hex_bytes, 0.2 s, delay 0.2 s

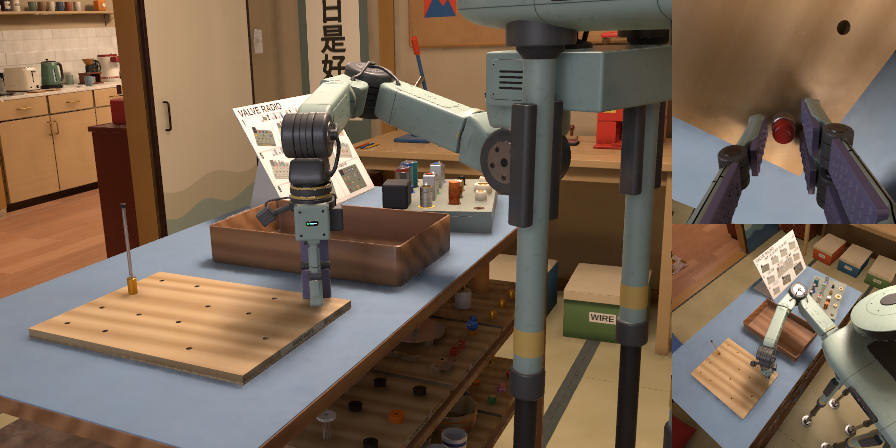R -48 401 1135, 0 100 0, -2 0 100, 25. Base. Camera 439, -1 25 97, 100 4 0

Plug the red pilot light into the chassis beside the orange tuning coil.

800800800800800800CB2800800800
